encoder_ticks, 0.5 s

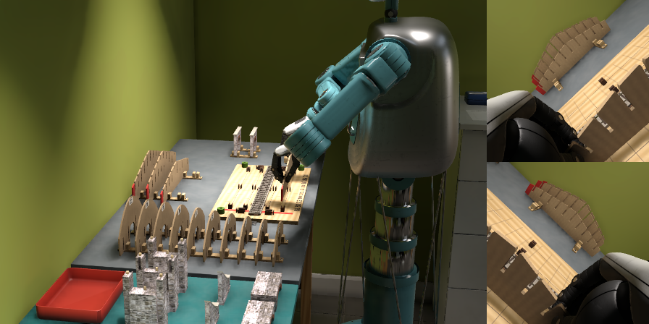R joints 51 35 -94 134 3 -98 92, 335 -91 84, 7 0 -100, 100 3 7, 0, tips 15 39 124, 23 54 125, 7 54 125. L joints 52 38 -97 135 1 -98 97, 331 113 79, 8 0 -100, -100 -3 -8, 0, tips 15 -39 124, 23 -54 125, 6 -54 126. Torso joints 367. Base. Camera 44 2187 817, 19 -93 -31, -98 -19 0
2628,2444,980,3573,2079,937,3096,0,15,39,124,23,54,125,7,54,125,2642,2479,943,3589,2064,930,3151,0,15,-39,124,23,-54,125,6,-54,126,367,0,0,2048

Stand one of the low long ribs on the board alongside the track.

2621,2443,975,3565,2071,943,3098,0,16,48,121,23,49,124,6,50,123,2634,2478,938,3583,2057,933,3153,0,16,-50,121,23,-50,124,6,-49,123,367,0,0,2048
